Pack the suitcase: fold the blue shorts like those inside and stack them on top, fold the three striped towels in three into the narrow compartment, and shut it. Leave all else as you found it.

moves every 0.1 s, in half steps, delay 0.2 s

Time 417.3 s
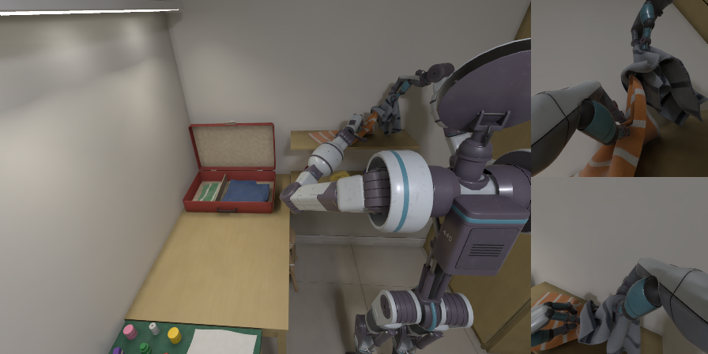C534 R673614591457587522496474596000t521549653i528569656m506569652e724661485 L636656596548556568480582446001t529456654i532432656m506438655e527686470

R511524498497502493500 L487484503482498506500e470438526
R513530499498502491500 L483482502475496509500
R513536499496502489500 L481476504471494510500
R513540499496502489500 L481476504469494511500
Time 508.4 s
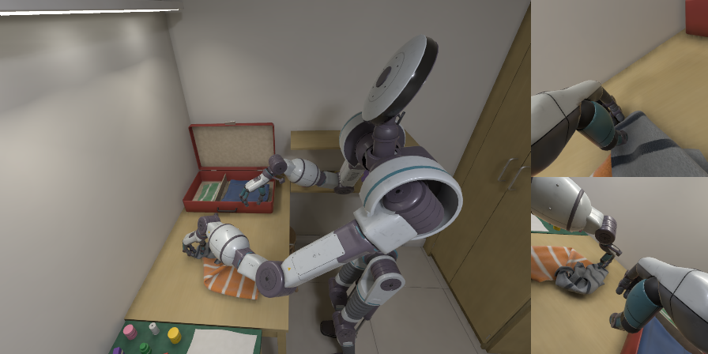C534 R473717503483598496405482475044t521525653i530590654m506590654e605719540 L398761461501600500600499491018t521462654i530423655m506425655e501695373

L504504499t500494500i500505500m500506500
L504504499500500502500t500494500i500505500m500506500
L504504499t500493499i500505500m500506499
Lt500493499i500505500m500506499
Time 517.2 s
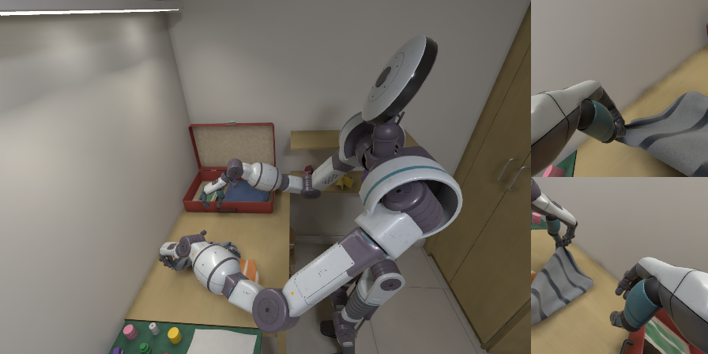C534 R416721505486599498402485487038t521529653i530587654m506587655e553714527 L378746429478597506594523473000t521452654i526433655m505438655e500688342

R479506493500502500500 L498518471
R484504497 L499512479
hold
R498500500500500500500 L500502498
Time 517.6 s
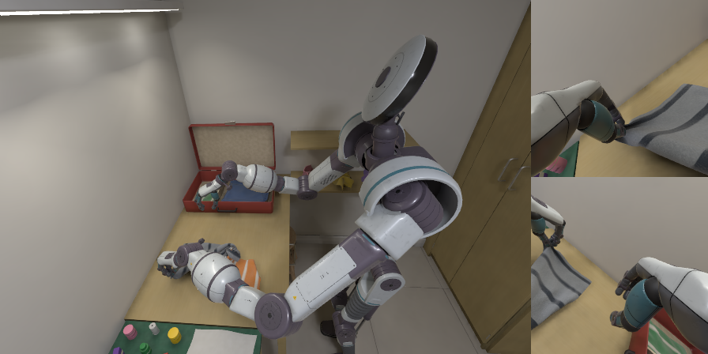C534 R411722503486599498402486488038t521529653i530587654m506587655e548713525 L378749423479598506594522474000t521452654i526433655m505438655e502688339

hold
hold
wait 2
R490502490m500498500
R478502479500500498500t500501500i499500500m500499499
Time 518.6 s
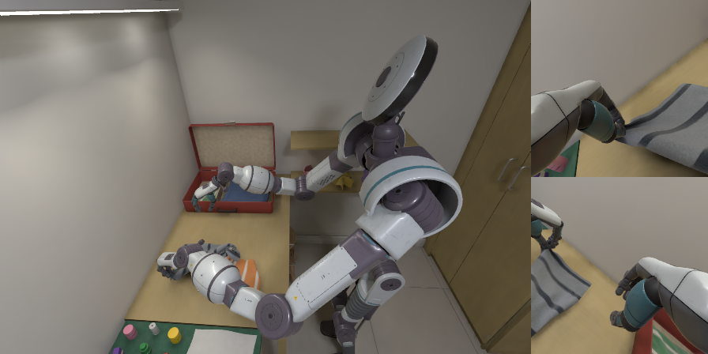C534 R405723498488599498401488489033t521532652i530585654m506586654e541711520 L378750423479598506594522474000t521452654i526433655m505438655e502688339

R450514448501500496500t500498500i500502500m500501500
R450520448501502496500t500497501i500501501m500501501
R452526450501502496500
R454530449501502496500e460478468
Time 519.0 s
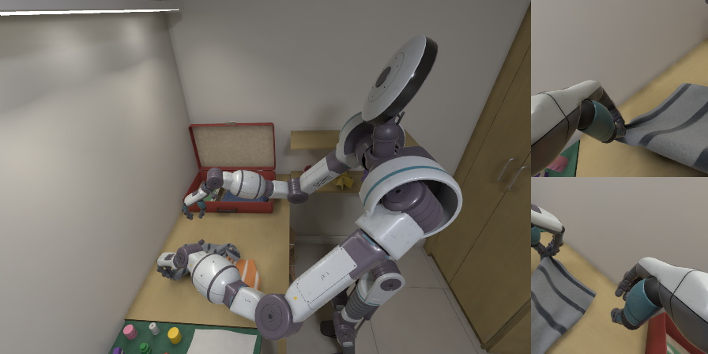C534 R395726487492600499401492489030t522534652i530584654m506584654e530708510 L378750423479598506594522474000t521452654i526433655m505438655e502688339

R455534453501502496500e461472483
R459540456501500496500e461466493
R463550463501502496500e463466492
R470558471501502494500e470474479
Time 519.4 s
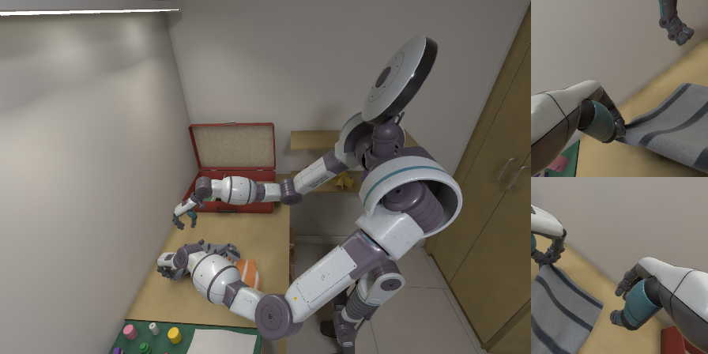C534 R385733476496600500401496490034t521531653i530585655m506585655e520701505 L378750422479598506594522474000t521452654i526433655m505438655e502688339

R480566479499502494500e479488473
R490572490499502496500
R495566497
R498554502
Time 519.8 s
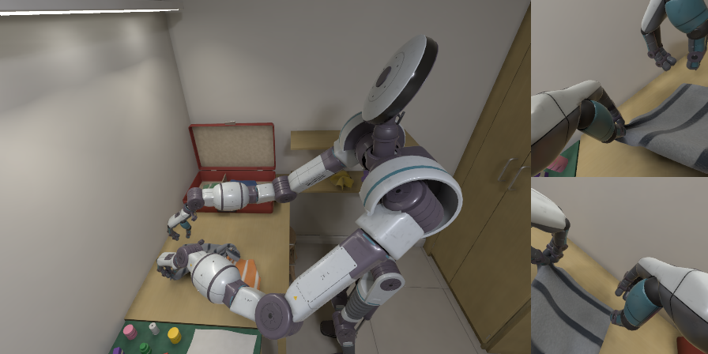C534 R379744470501600500400501492034t521531653i530585655m506585655e515697501 L378750423479598506594522474000t521452654i526433655m505438655e502688339

R502542500
R504534499 L500502500498500498500
R500524500
R498516502 L498498500500500500500
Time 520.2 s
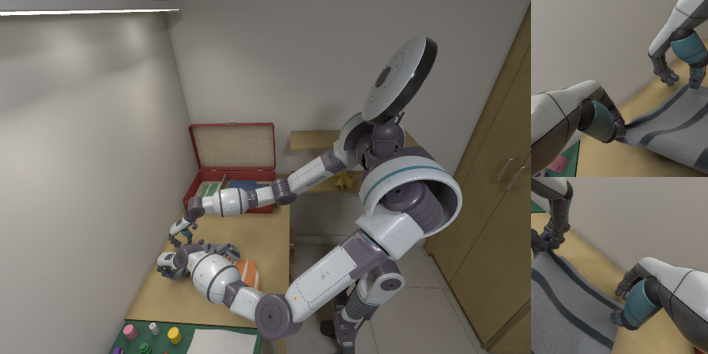C534 R379757470502600500400502492034t521531653i530585655m506585655e515698498 L378750423479598506594522474000t521452654i526433655m505438655e502688339

R500512500
R502512500
hold
hold
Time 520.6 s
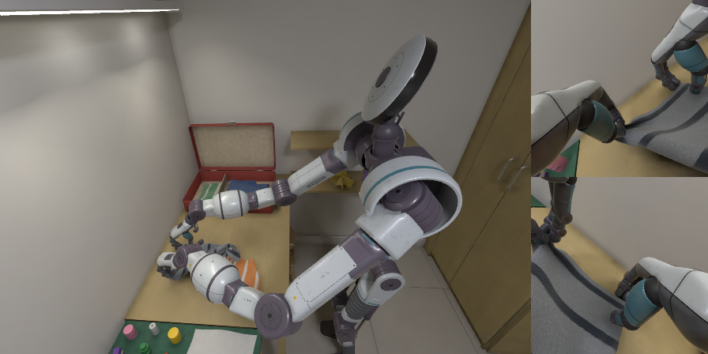C534 R379761470501600500400501492034t521531653i530585655m506585655e515698497 L377750422480598505594521474000t521452654i526433655m505438655e501688339

R500504500
hold
L500500500
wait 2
Rt500499500
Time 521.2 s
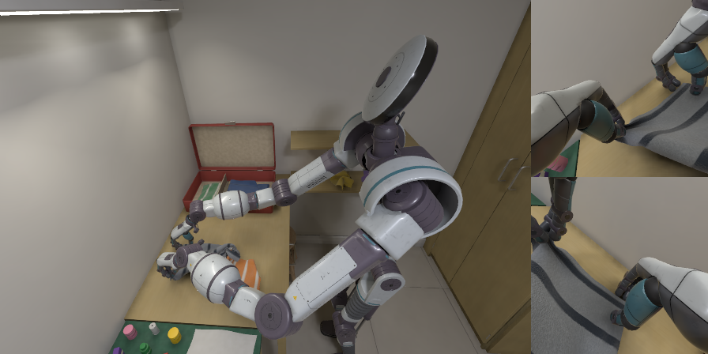C534 R379761470501600500400501492033t521531653i530585655m506585655e515698497 L378750422480598505594521474000t521452654i526433655m505438655e501688339

hold
Rt500504500i500495500m500495500
R502502500t500505500i500493500m500494500
R504502501m500494499
R506504501t500505500i500493500m500494500
R506504501t500505500i500493500m500494500
R506504501t500505500i500493500m500495500
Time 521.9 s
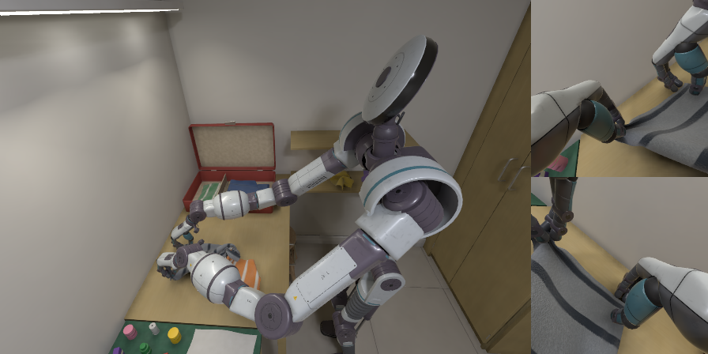C534 R380761470501600500400501492024t521535653i530578655m506579655e516699497 L378750422480598505594521474000t521452654i526433655m505438655e501688339

R506504501t500505499i500493499m500494499
R506504501500500502500t500506500i500493500m500494500
Ri500493500m500495500
R506504501t500504500i500494500m500495500
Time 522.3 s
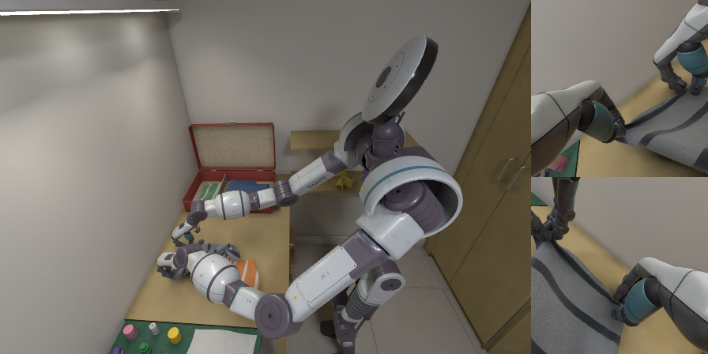C534 R381761470501600500400501492013t522539653i530571655m506573655e517700498 L378750422480598505594521474000t521452654i526433655m505438655e501688339

Rt500506500i500493499m500494500
R506506501500500502500t499506500m500494500
Rt499507500i500496499m500494500
Rt500509498i500493498m500497499
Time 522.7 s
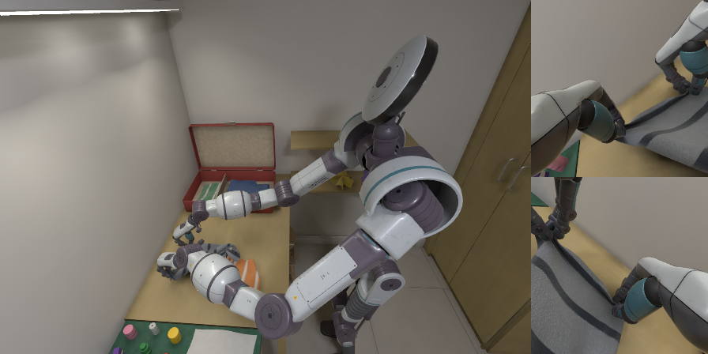C534 R381761470500600500400500492002t522543654i530564655m506566655e519701499 L378750422480598505594521474000t521452654i526433655m505438655e501688339

Rt501519494i499486495m500494497
Rt502529489i498479492m501491495
Rt503532487i498478491m501491495
hold
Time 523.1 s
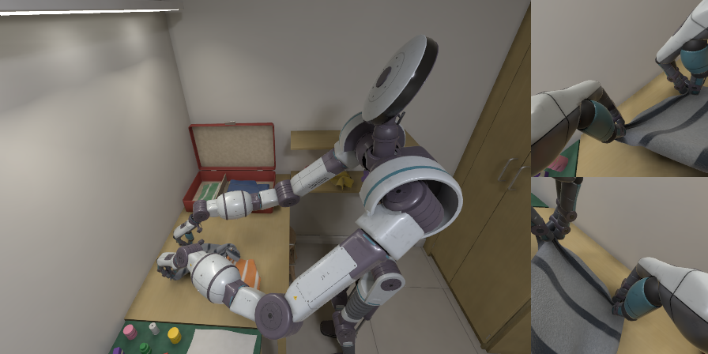C534 R382761470499600500400499492000t522545654i531564655m506561654e519702499 L378750422480598505594521474000t521452654i526433655m505438655e501688339

Ri495481491
Ri497480491
hold
Rt506529488
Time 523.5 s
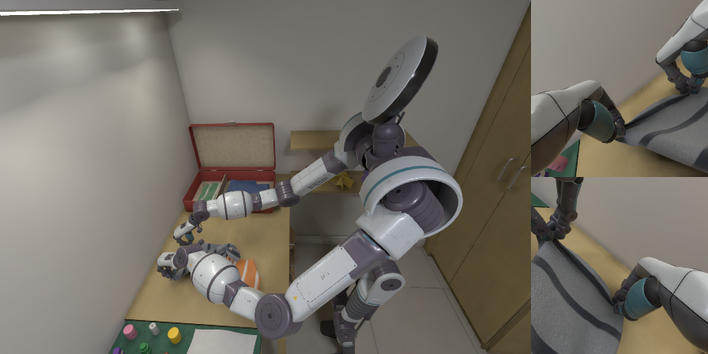C534 R382761470499600500400499492000t518547653i529563655m507557652e519702499 L378750422480598506594521474000t521452654i526433655m505438655e501688339

hold
hold
R502490500500500502500 L503488503500502500500
R503474503501498504500 L508474508500504500500
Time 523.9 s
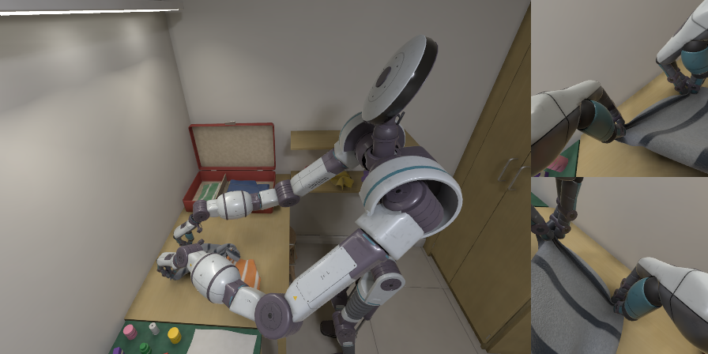C534 R382761470499600500400499492000t520549653i533563655m507557652e519702499 L378750422480598505594521474000t521452654i526433655m505438655e501688339

R506452508500498508500 L514458511500504500500
R508438510498498510500 L521450515500504502500e499486479
R511430513497498512500 L529444517502504502500e501488476
R515428514499498512500 L533440518501502504500e506494475
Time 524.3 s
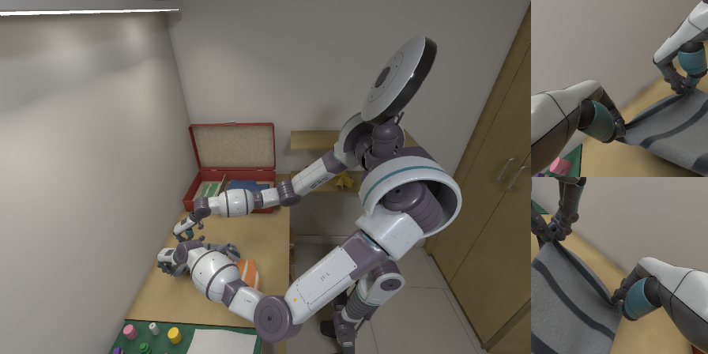C534 R383752472494600499401494491000t520549653i533563655m507557652e523704503 L380741425479598506593522471000t521452654i526433655m505438655e501686336

R519430515500498510500 L535440518503502505500e507496477
R523430515498498510500 L537440517503502505500e507496477
R527428518498498510500 L537438517503500505500e507494479
R535434518498498508500 L539440517501500504500
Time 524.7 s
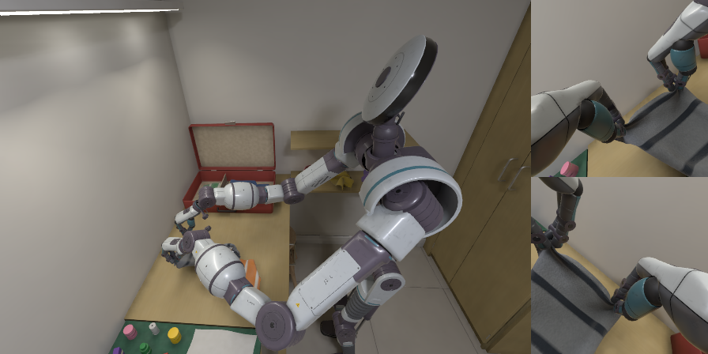C534 R386735475484599499402484490000t520549653i533563655m507557652e528706511 L388727429475596508592527470000t521452654i526433655m505438655e503685330

R539434517498500508500 L540442515501502504500
R541436517498500510500 L540440515501502506500
R544438516498498508500 L540444515501502506500
R547440519498498508500 L540446515503500505500
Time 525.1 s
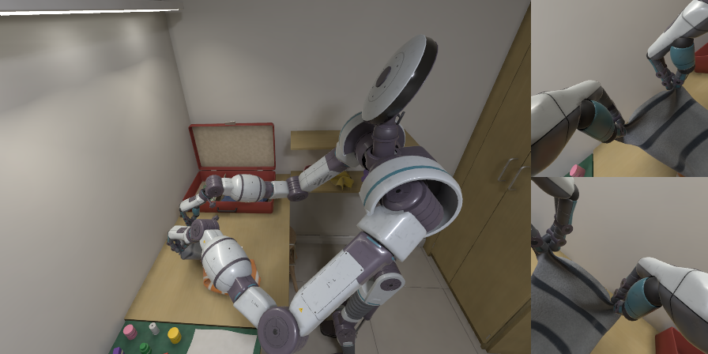C534 R393722478478598498403478489000t520549653i533563655m507557652e533708516 L395716432471595509590531470000t521452654i526432655m505438655e504684327

R547440519498498508500 L540446515503500505500
R549444517498498508500 L542446515501502504500e498490489
R547440517498500508500 L542446514501502504500e494488488
R549442517500500508500 L540446513501500504500e495490493
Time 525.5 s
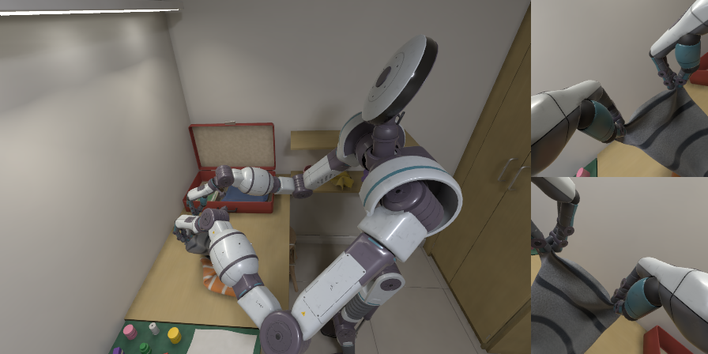C534 R405707482470595496405470488000t520549653i533563655m507557652e543710525 L405702436466593511588536470000t521451654i526432655m505438655e505684324

R549444517500498508500 L540448513501500504500
R549440519498498508500 L538442515501502504500
R549442519498498508500 L540446515501502504500
R547440519498500508500 L540446515501500504500
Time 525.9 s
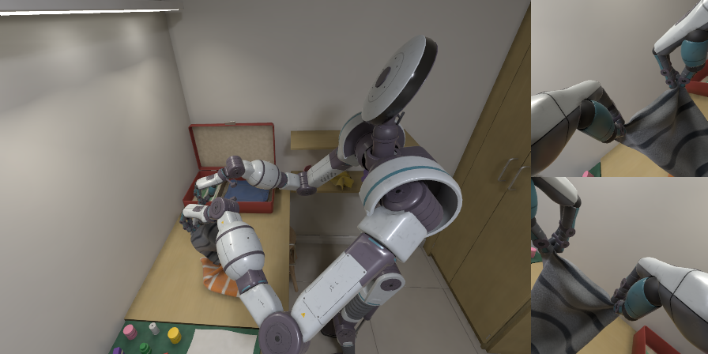C534 R415694486464593495408463488000t520549653i533563655m507557652e550710532 L414689439463592513587540470000t521451654i526432655m505438655e504682322

R544438516498500508500 L540444515501500504500
R543438518499500506500 L540442515501500504500e487486505
R543440518499500504500 L542444515501500504500e486484507
R543438518499500504500 L541442517501500504500e485486511
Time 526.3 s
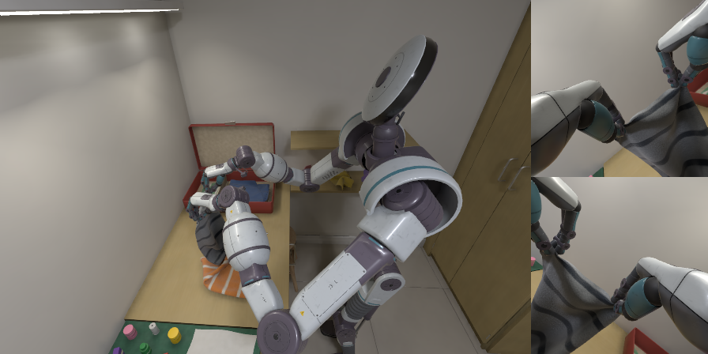C534 R425680490458590495410457488000t520549653i533563655m507557652e555709538 L423677442459590514585543470000t521451654i526432655m505438655e503680323

R545438518499500504500 L541444517501500504500e484488515
R545438518499500504500 L540444515501500504500e482486516
R543438518499502504500 L540442513
R543436518499502504500 L542442514501500504500
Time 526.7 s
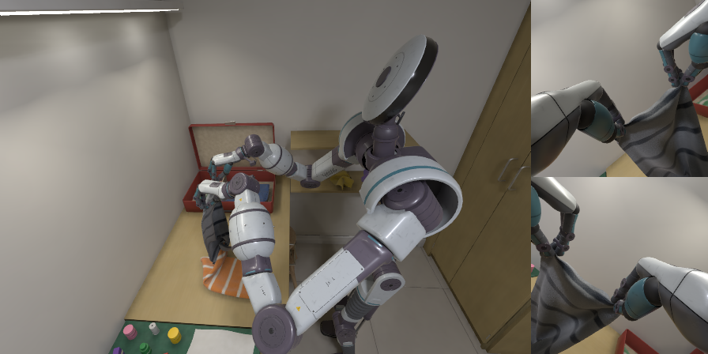C534 R435667494454589494412454488000t520549653i533563655m507557652e557706544 L432665445456588515583547471000t521451654i526432655m505438655e499678326

R545438518499500504500 L542444515501500504500
R545440518499500504500 L542444515501500504500
R545438518499500504500 L544444516501500504500e476476525
R545440518499500504500 L542446515501500504500e476474525
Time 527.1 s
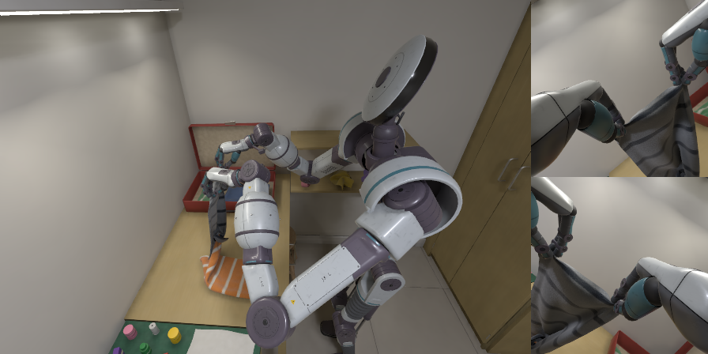C534 R445653497451587494414451489000t520549653i533563655m507557652e558702549 L441652449453587516582550471000t521451654i526432655m505438655e495675331

R542444515499500504500 L538450513
R534452512499500504500 L532458511500500502500
R526466510 L524468510502500502500
R517478506500500502500 L517478506
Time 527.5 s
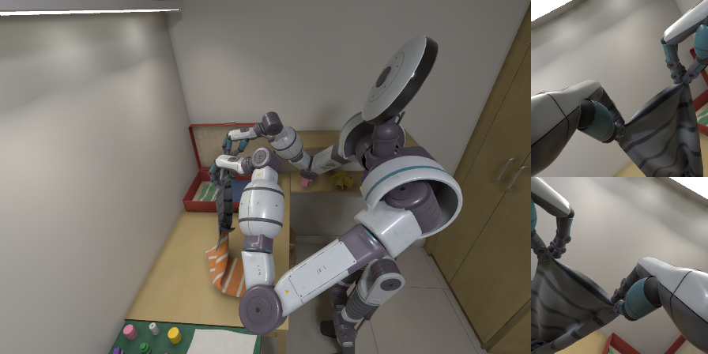C534 R454641501448585494416447490000t520549653i533563655m507557652e558698554 L449641452450585517580553472000t521451654i526432655m505438655e491670337

R509488504 L508488502
hold
hold
hold
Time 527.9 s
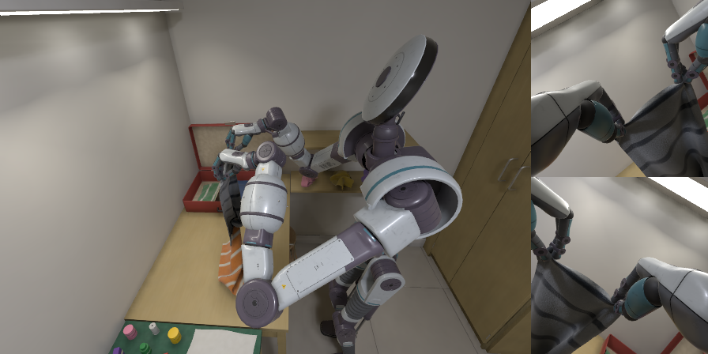C534 R456638502447584494416446490000t520549653i533563655m507557652e558696556 L452638452450585518580553472000t521451654i526432655m505438655e489669339

hold
hold
hold
hold
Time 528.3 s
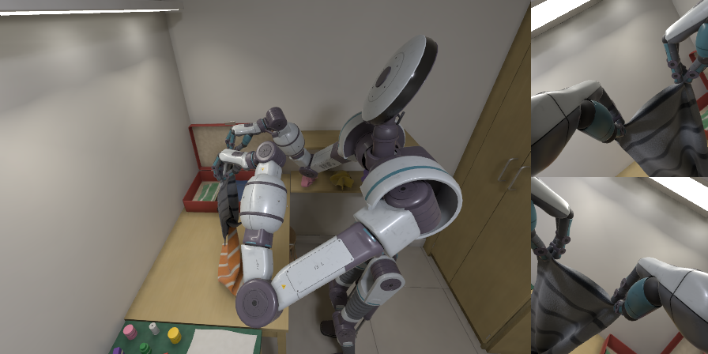C534 R456638502447585494416447490000t520549653i533563655m507557652e558696556 L452638452450585518580553472000t521451654i526432655m505438655e489669339

L498498500
hold
L500500500
hold
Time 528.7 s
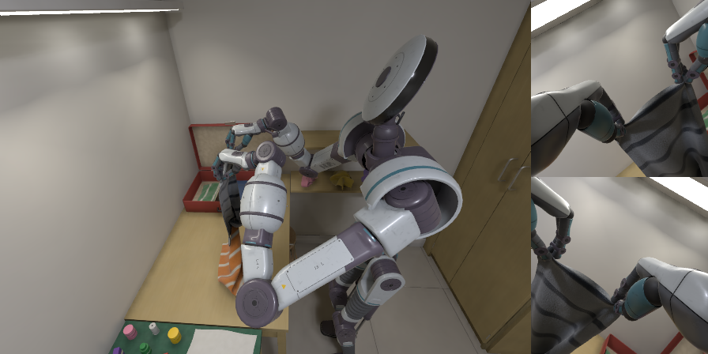C534 R456638502447585494416447490000t520549653i533563655m507557652e558696556 L451637452450585518580553472000t521451654i526432655m505438655e489668339

hold
hold
hold
hold
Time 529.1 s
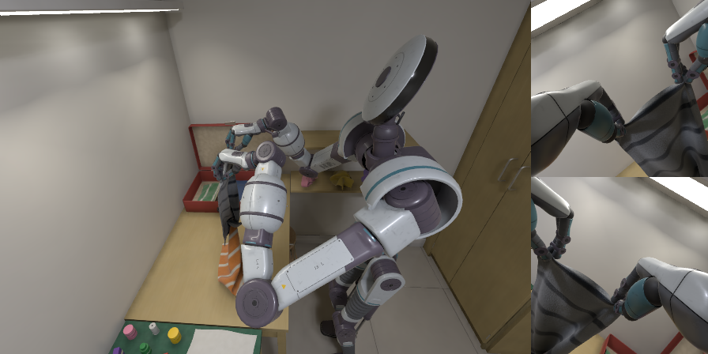C534 R456638502447585494416447490000t520549653i533563655m507557652e558696556 L451638452450585518580553472000t521451654i526432655m505438655e489669339

hold
hold
hold
hold
